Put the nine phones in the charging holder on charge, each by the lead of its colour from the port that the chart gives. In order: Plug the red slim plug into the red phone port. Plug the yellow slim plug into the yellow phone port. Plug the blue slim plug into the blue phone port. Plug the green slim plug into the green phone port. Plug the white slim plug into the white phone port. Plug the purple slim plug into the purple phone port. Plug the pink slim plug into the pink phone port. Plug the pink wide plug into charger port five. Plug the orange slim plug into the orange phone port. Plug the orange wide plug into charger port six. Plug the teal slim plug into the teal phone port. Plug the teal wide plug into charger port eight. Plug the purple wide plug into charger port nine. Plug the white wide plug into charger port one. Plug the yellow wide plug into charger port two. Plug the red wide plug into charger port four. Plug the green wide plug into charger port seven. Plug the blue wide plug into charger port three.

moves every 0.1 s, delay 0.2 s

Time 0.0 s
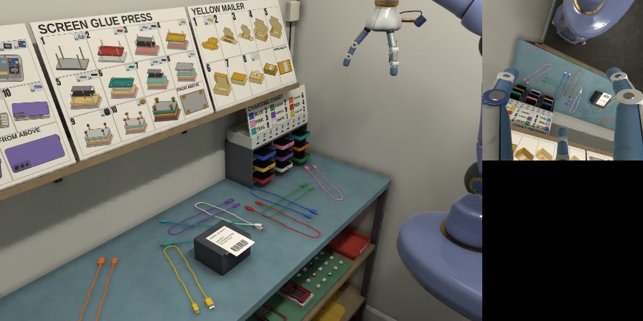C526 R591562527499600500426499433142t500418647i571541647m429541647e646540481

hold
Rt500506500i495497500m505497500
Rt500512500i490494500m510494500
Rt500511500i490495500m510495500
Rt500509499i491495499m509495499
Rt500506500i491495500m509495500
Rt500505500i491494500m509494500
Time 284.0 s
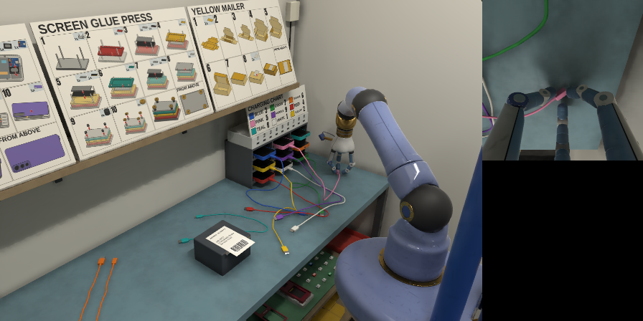C526 R596683600500600504594499535022t500480647i516506644m483510646e589590522

Ri499509504
Ri499510505
hold
Ri499510504
Ri500511504
Ri500512505
hold
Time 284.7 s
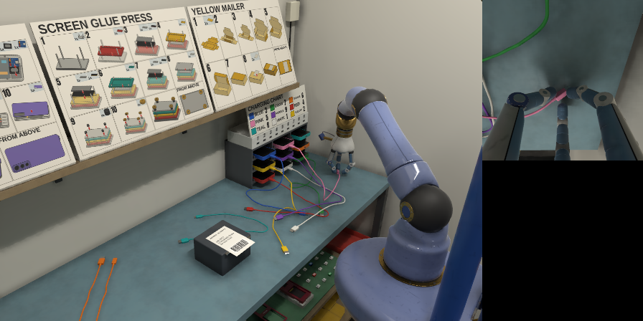C526 R595683600500600504593499535022t500480647i516507645m483510646e589590522

Ri501513505
hold
R502509496i502513505
R503505496
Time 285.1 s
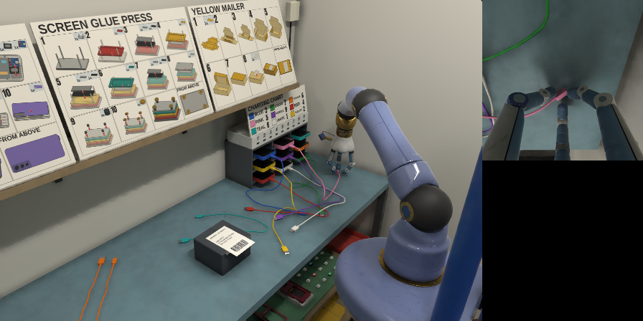C526 R596683600500600504593499535023t500480647i516509646m483510646e589590522

R503504496i502511504
R503500499i501498500
Ri501492498
Ri500491497
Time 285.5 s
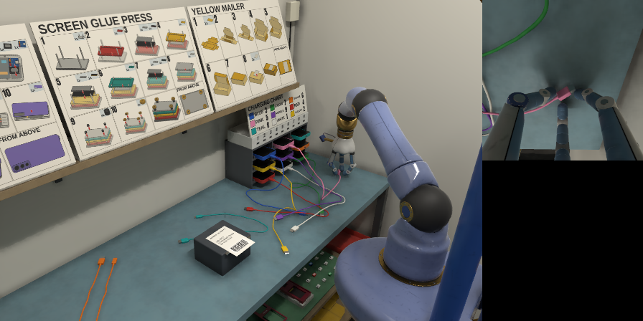C526 R597683599500600502594499535028t500480647i518519650m483510646e590590522

Ri499494497
hold
Ri499498499
Rt500501500
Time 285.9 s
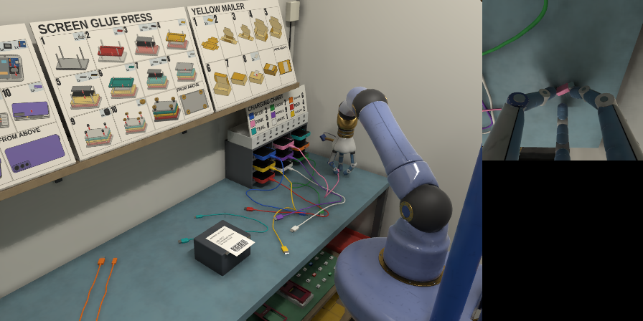C526 R597683599500600502594499535025t500480647i517511647m483510646e590590522

hold
hold
hold
hold
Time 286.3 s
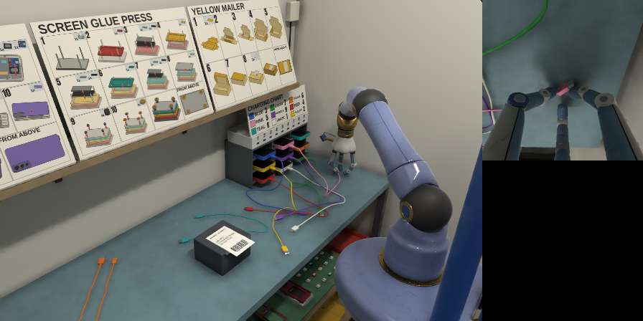C526 R597683599500600502594499535024t500480647i517510647m483510646e590590522

hold
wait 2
R501494500t500497500i503501500m497502500
R500488499502500499500
R499486498509498499500m498501500
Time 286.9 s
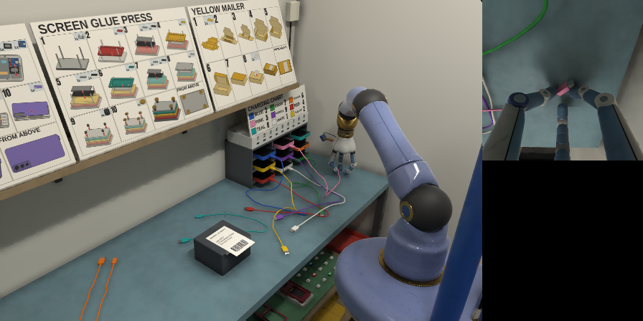C526 R597682599500600502594499535026t500479647i518510647m482511646e590590522

R497489496517497498500i501501500
R497493494521496497500
R497496494522496497500t500503500i497499500m502499500
R497499495523496498500t500502499i497499499m502499499
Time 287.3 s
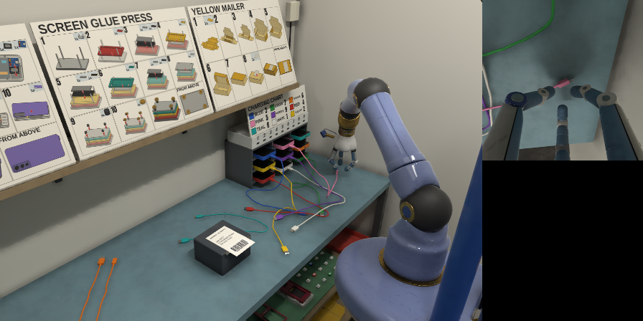C526 R596677598503596528591486538029t500478647i520511647m480511646e587577512

R497500495524496498500t500503499i497498499m503499499
R497500494524496498500t500501500i500499500m500500501
R498500494523496499500t500502500i498499500m502499500
R499499496520496499500
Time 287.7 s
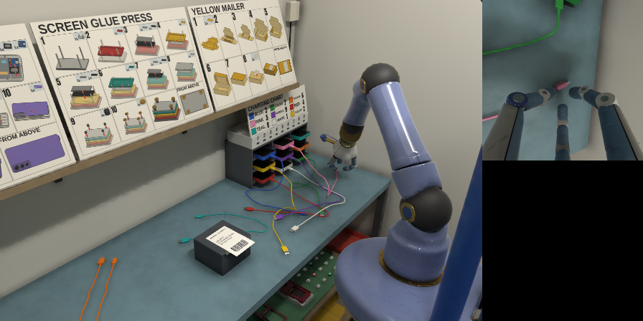C526 R595677597503583556589472536024t500481646i517510646m483510646e591567504

R498499498517497499500t500501500i499500500m501499500
R498500498514497500500t500501499i498499499m502499499
R499500498510498501500t500500501i500500501m500500501
R500500500505499501500t500501500i498499500m502499500
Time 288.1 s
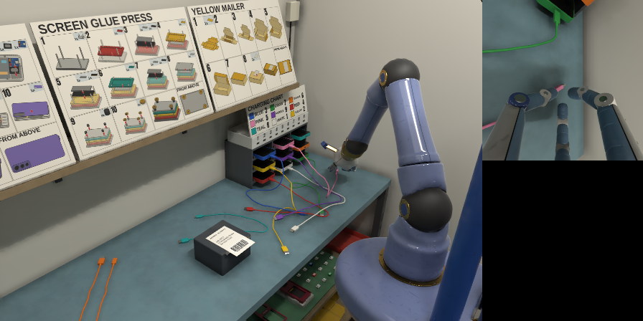C526 R595676595501564577587461531020t500482646i515509646m484509646e602566505

hold
R500500500t500499500i501500500m499500500
Rm499501500
hold
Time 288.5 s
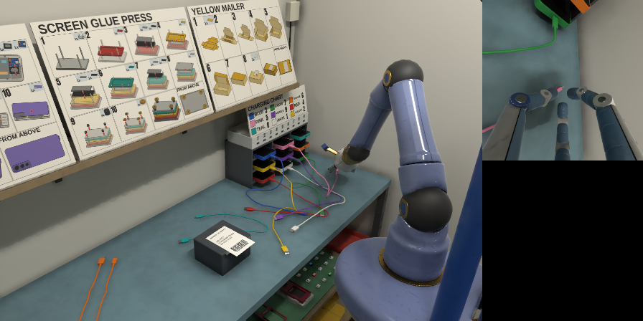C526 R594676595500562579587461530020t500482646i515509646m484509646e603566506

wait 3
R500502505501505500500
R499505510501511500500
R499509511501513499500
R500510511501513499500
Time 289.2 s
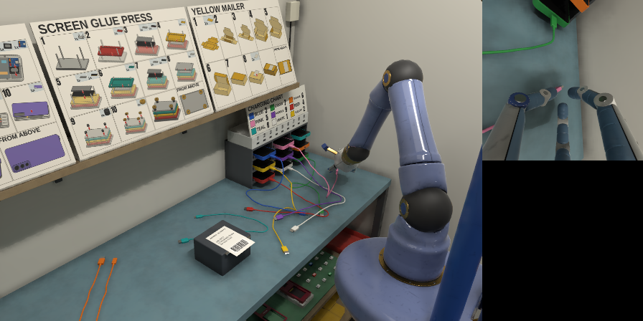C526 R594677598506561579589461523021t500481646i516509646m484510646e599568507

R501510508501508500500
R500510505
R501508503
R500506502
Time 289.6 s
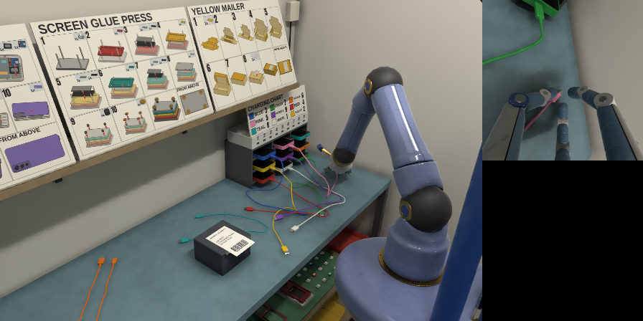C526 R595682601516560578591460512021t500481646i516509646m484510646e592573511

hold
hold
hold
hold
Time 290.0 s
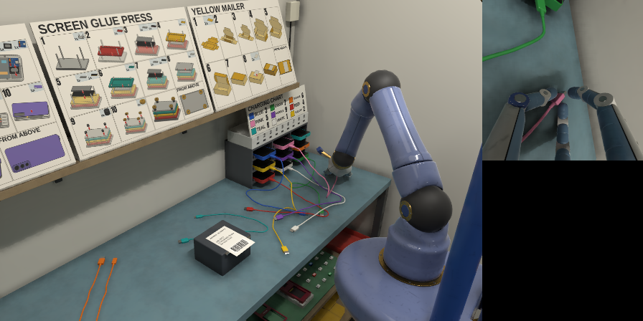C526 R595683602516560578591460512021t500481646i516509646m484510646e592575512

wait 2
R499500498500503500500
R498500496500505500500t500502500i498499500m502499500
R499500497t500504500i496498500m504498500
Rt500505500m504498500
Rt500505500i496498500m504497500
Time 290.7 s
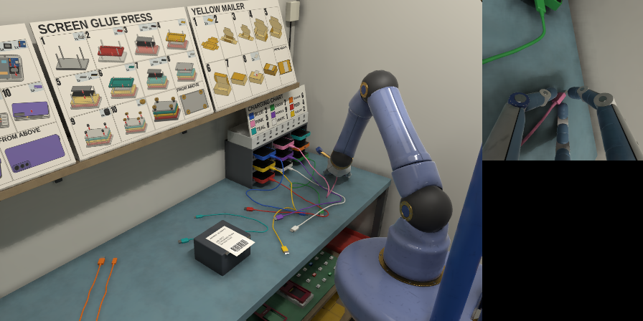C526 R594684600519560578591460509020t500482646i515509646m485509646e590575511

Rt500505500i496498500m504497500
Rt500505500i496498500m504497500
Rt500499500i496498500m500499500
R500497500t500499500i496498500
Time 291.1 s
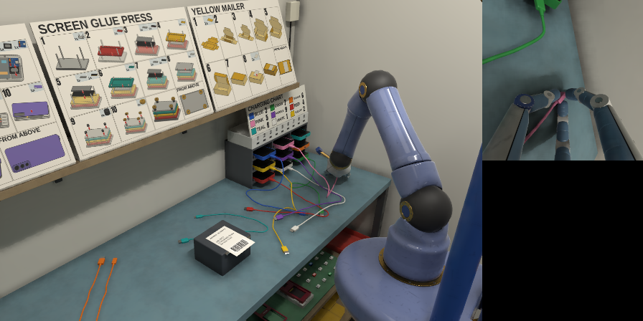C526 R595684600519560577591460508009t500488647i511506647m489507647e590575511

R500493500i496497500m499500499
R500487499i495497500
R500485499t500505498i496497497m506496497
R499490500t500509496i492496494m511494495
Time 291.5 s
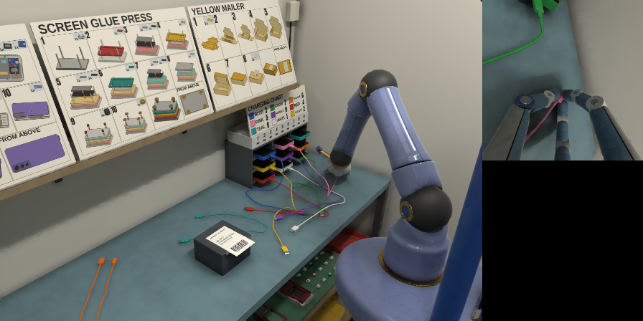C526 R595681600519560577591460508007t500487647i507504647m488507647e590572509

Ri493496494m511494495
R500499501t500508496i494497496m510494495
Rm509493495
Rt500508496m510492494
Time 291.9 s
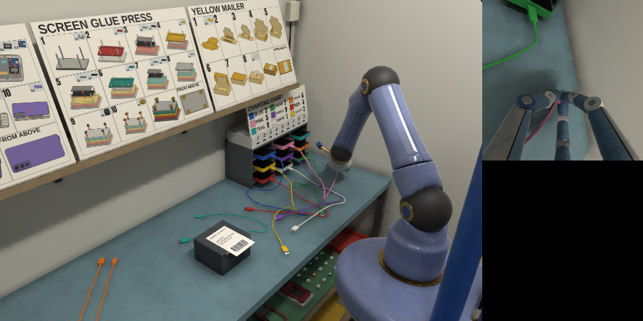C526 R594678600519560577591460508001t500489646i503502644m491506646e590571508

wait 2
Rt500509496
Rm511491493
Rt500509495
Ri494497496
R500498500499499500500t500510495m512490492
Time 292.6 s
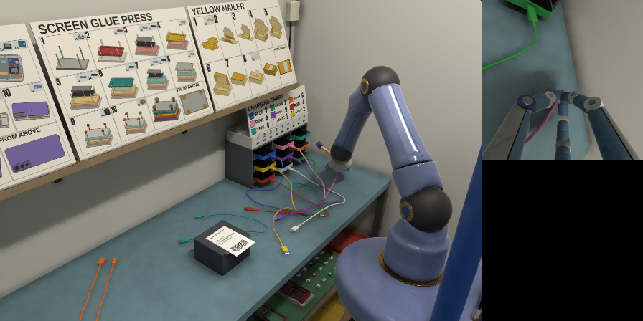C526 R595678600519560577591460508001t500489646i503502644m491506646e590571508

R499492499496493501500
R498485498491486501500
R498476497480483502500t500510494i493496496m513489491
R495468497471483504500
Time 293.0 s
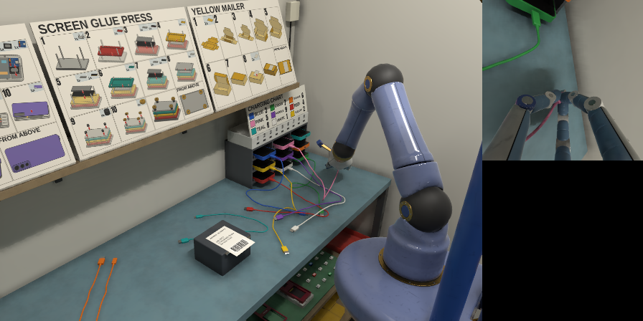C526 R594675600511565575590462521000t500490646i503502644m491506646e594567505

R490463496467486505500e474498490
R489462495467490502500e482510505
R491467493475490500500e496510510
R490473493485487502500t500511495i494497497
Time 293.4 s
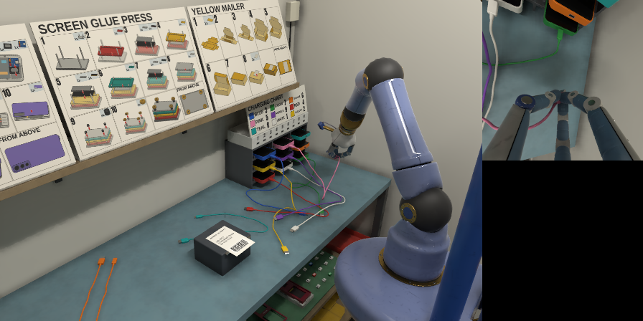C526 R589661597494592539584484552000t500489646i503501644m491506646e586565501

R489477494492485504500
R488480495495483505500
R488481496496483505500
R489482496497484506500
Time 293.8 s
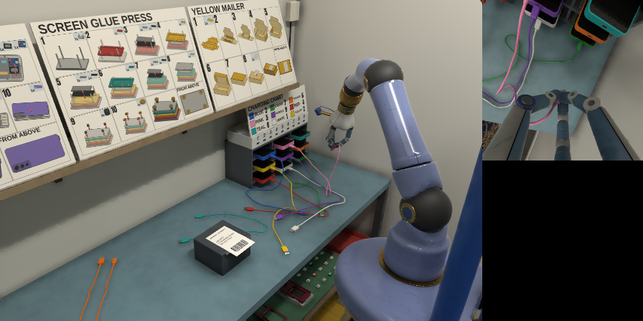C526 R584650594483596522570496571000t500489646i503501645m491506646e590566502

R487483495497488509500
R485483495497493513500t500511494i495498497m513488491
R485486497497500520500
R485489498496508527500
